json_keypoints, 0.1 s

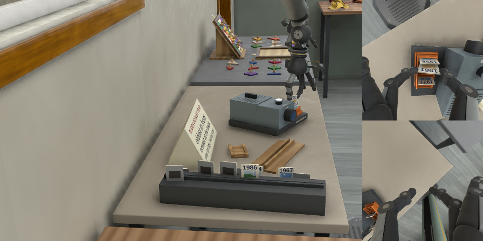R 350 -412 192, 0 0 -100, -72 -70 0, 27, tips 0 -23 145, 23 99 132, 0 21 147, -23 103 129. L 360 -39 104, 6 9 -99, 52 85 11, 44, tips 0 45 144, 23 -103 128, 0 -16 146, -23 -103 128. Base. Camera 428 1895 702, 19 -92 -34, -98 -18 -6
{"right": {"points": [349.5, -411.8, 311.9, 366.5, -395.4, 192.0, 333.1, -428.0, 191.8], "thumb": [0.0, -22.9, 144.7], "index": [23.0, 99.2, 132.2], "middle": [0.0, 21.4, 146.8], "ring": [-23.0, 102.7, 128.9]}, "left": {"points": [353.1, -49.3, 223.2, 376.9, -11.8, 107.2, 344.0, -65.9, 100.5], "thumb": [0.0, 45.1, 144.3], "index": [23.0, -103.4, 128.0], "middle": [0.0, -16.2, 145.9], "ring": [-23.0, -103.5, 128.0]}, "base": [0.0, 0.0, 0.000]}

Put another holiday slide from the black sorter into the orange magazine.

{"right": {"points": [349.3, -412.3, 311.7, 366.6, -395.7, 191.8, 333.0, -428.6, 191.6], "thumb": [0.0, -23.0, 144.6], "index": [23.0, 101.8, 129.8], "middle": [0.0, 21.3, 146.8]}, "left": {"points": [356.1, -45.2, 219.9, 373.2, -18.4, 101.6, 347.9, -59.9, 98.6], "thumb": [0.0, 40.0, 144.4], "index": [23.0, -103.9, 127.9], "middle": [0.0, -9.4, 144.0], "ring": [-23.0, -103.5, 127.9]}, "base": [-0.1, -0.1, 0.000]}
